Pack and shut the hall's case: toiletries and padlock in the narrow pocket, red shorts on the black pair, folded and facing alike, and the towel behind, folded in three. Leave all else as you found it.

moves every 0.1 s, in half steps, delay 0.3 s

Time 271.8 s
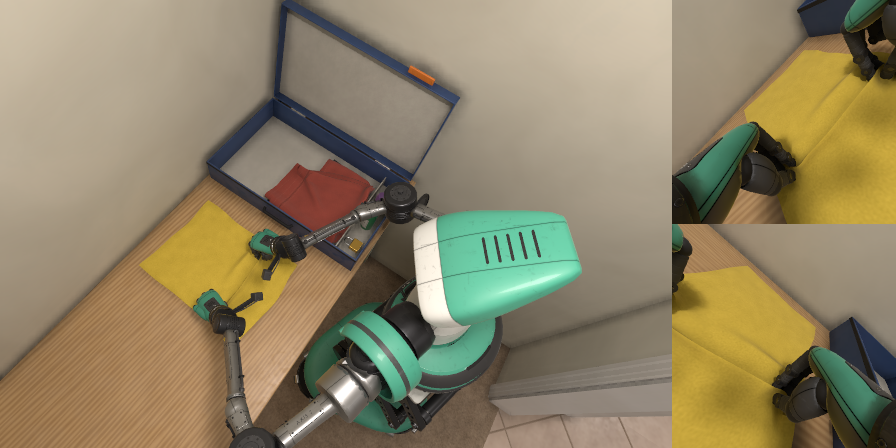C563 R483810371499600501416499554000t516535624i525549625m505550624r491540559l479540554e581749395 L454809327499600501569501427000t515466625i524451625m503452624r490460560l479460555e494726236

Rt502528489l500501499 Lr499499498l500499499
Rr500502499 Ll500499499
Rm497489494 Lr500499499
L498504500r500498499l500499499
hold
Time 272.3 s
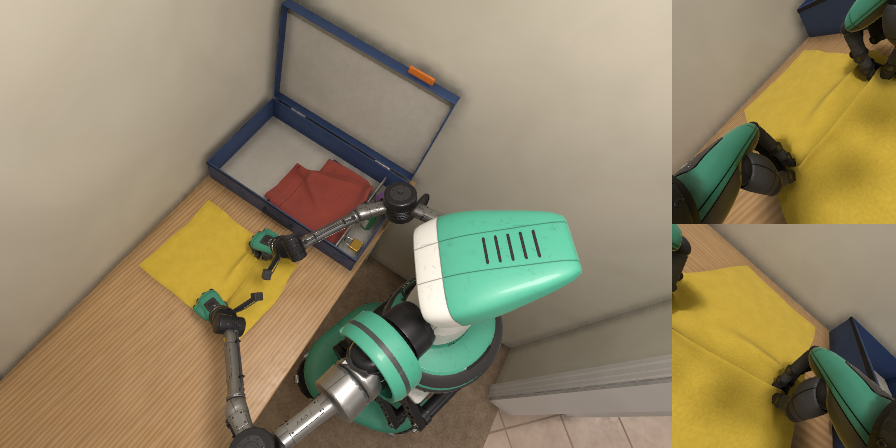C563 R483810372499600501416499554000t517535624i525549625m508550625r490541557l478541552e581749395 L454809327499600501569501427000t515466625i524451625m503452624r490459557l478459552e494726236

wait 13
R498494500 L500494500
R498482500 L498484500
R498468500 L498470500
R500460500 L498458500
R500452500500500502500m497488494 L500450502
R498448502 L498448502
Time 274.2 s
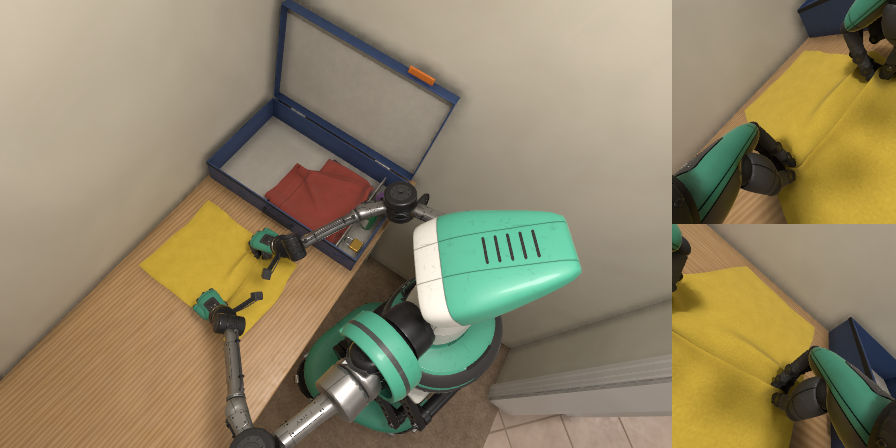C563 R482809372499600501416499554000t517535624i526549625m508551625r490543556l478542551e581748395 L453808328499600501569501427000t515465625i524451625m503452624r490457556l478458551e494725236

R496446504500500502500 L496448504502500502500
R496446506502500502500 L496446506
R496446506502500502500 L496446506502500502500
R496446508502500502500e498472506 L496446508502500502500
R494446508502500502500e498470506 L494446508502500502500e506504494
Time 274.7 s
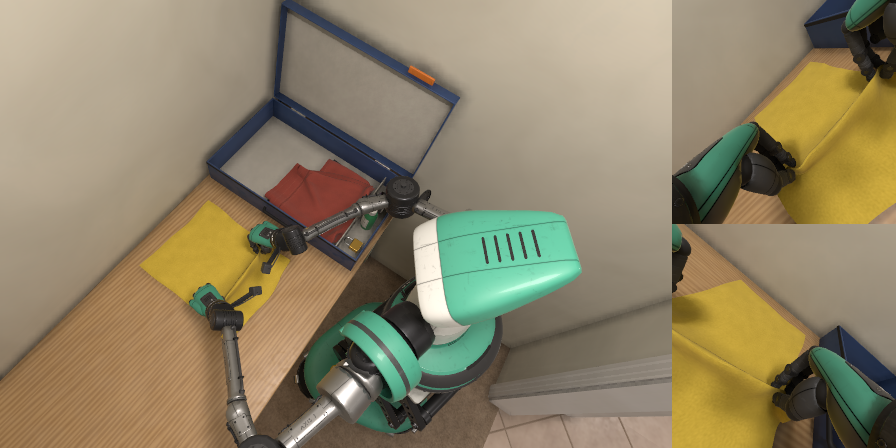C563 R482797372498600501416498554000t516536624i526549625m503548624r490543556l478542551e581744397 L453796328498600501569502427000t515465625i524451625m503452624r490457556l478458551e496723233

R494446508502500502500e498470506 L494446508502500502500
R496448506502500502500e498466506 L494448508502500502500
R496446508502500504500e500456508 L496448506502500502500
R496448508e500460506 L496446506502500502500
R496452508500500502500e498470502 L496450506502500502500
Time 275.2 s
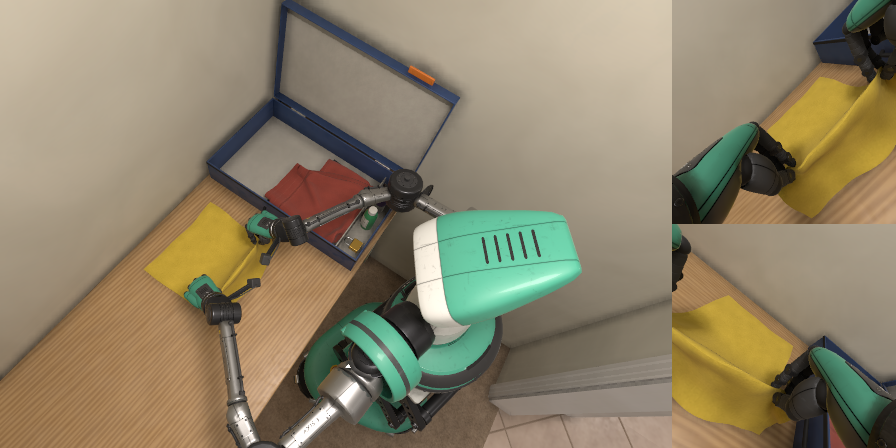C563 R480783374496600503416495554000t516536624i526549625m503548624r490543556l478542551e580737399 L451782330496600503569505428000t515465625i524451625m503452624r490457556l478458551e497723232

R496456506500500502500e498478500 L496456508502500502500
R496462506502500502500e498472500 L496464506502500502500
R496470504e500470500 L496472504
R498480502e500474500 L498478502
R500488502e500484500 L500486502
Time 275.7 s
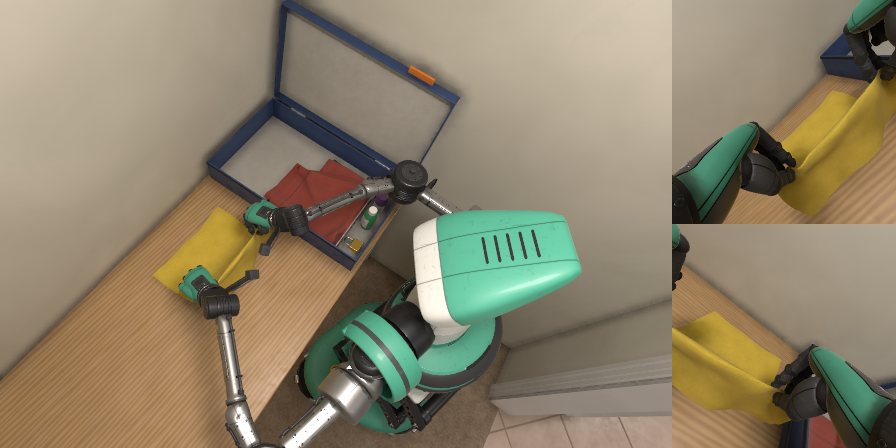C563 R479771376494600504416493554000t516536624i526549625m503548624r490543556l478542551e580728400 L450770332495600505569507428000t515465625i524451625m503452624r490457556l478458551e497722232

hold
hold
R500500500500500502500
hold
hold
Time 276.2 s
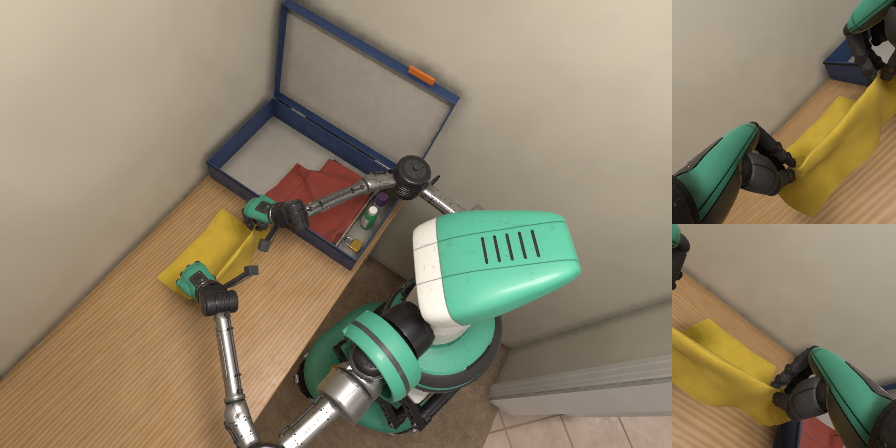C563 R479766377493600505416492554000t516536624i526549625m503548624r490543556l478542551e580723400 L450765333494600506569508428000t515465625i524451625m503452624r490457556l478458551e497723232

hold
hold
hold
hold
hold
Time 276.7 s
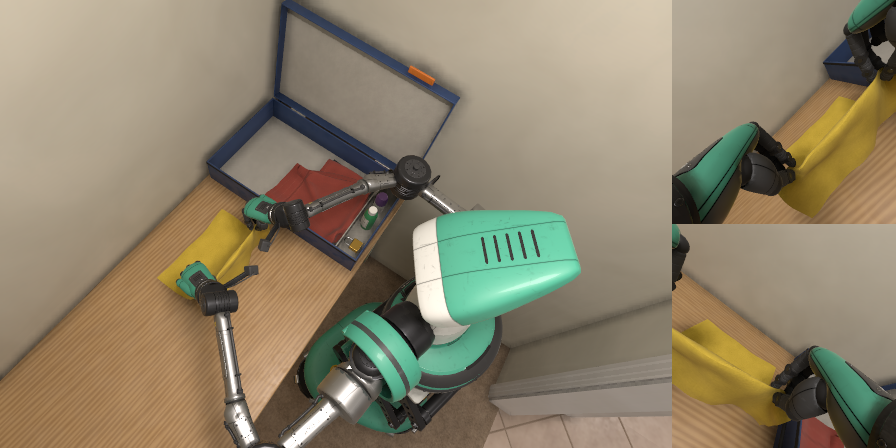C563 R478766377492600505416491554000t516536624i526549625m503548624r490543556l478542551e580723400 L450765333494600506569508428000t515465625i524451625m503452624r490457556l478458551e497723232

hold
hold
hold
hold
R500488502 L498488502502500502500
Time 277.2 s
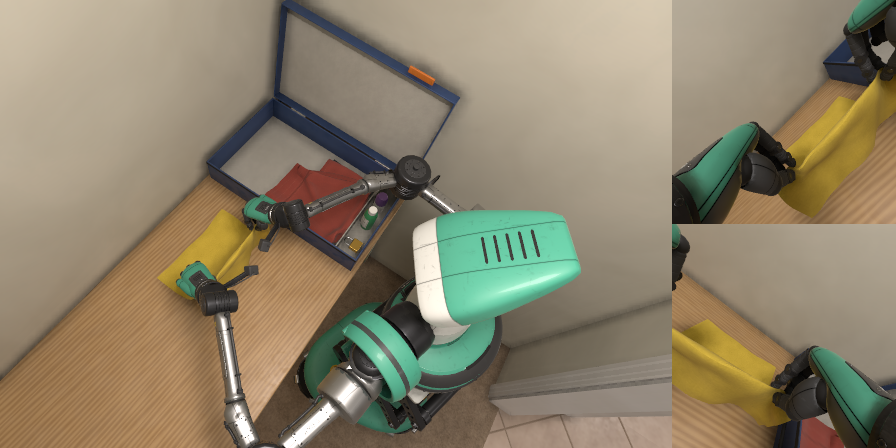C563 R478766377492600505416491554000t516536624i526549625m503548624r490543556l478542551e580723400 L450765333494600506569508428000t515465625i524451625m503452624r490457556l478458551e497723232

R498476504 L498478504
R496466506502500502500 L496466506502500502500
R496462508502500504500 L496460508502500502500
R494454510502500504500e504466500 L494454510504500504500
R494448512502500504500e504456498 L494450512504500504500
R494442512504500506500e506456498 L492444512504500504500
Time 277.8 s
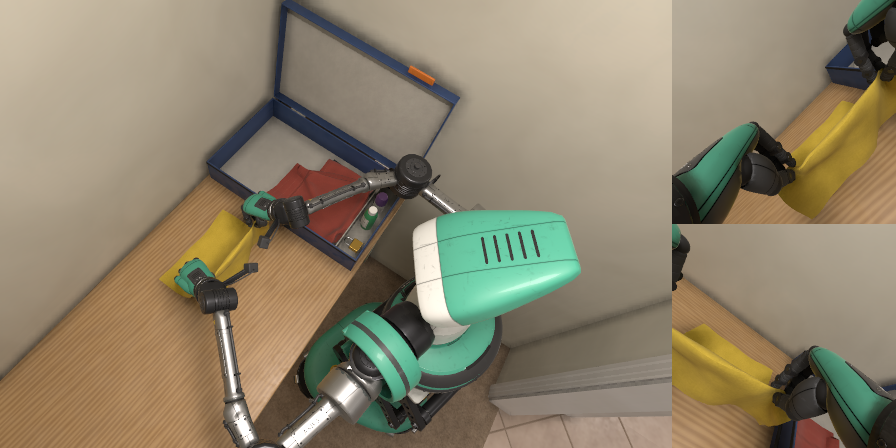C563 R478761378492599505416490554000t516536624i526549625m503548624r490543556l478542551e580722400 L449760334493600507569510428000t515465625i524451625m503452624r490457556l478458551e497722233

R492438512504500506500 L492436514504500504500
R492434514504500506500e504464494 L492434514504500506500
R492432514502500506500e506454492 L492432514504500506500
R495430516504500506500e508454492 L494432514504500504500
R499432516504500506500e506466494 L497432516506500504500
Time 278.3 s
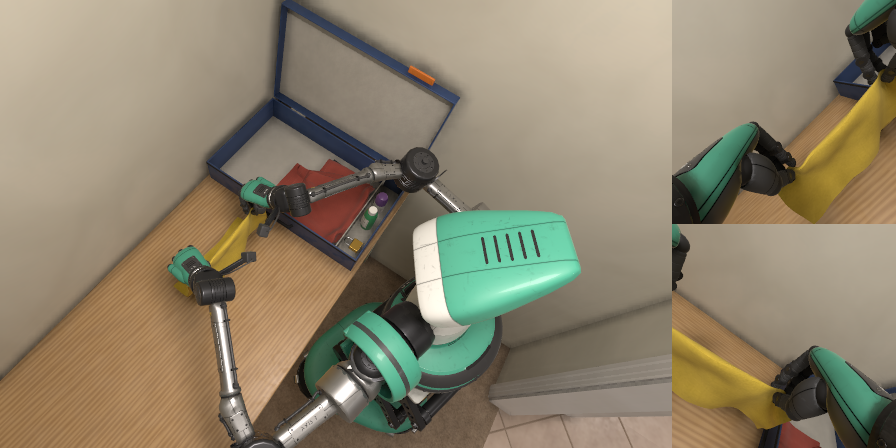C563 R476747382487599508417485553000t516536624i526549625m503548624r490543556l478542551e581713399 L447746337490599511568515428000t515465625i524451625m503452624r490457556l478458551e494723236

R501430516504500506500e508472496 L501430516e481496527
R503432518e512466494 L503430516504500504500
R505434516502500504500e510458490 L505434518504500504500
R505430518502500506500e512458492 L503430518504500506500
R507434518502500506500 L507434518
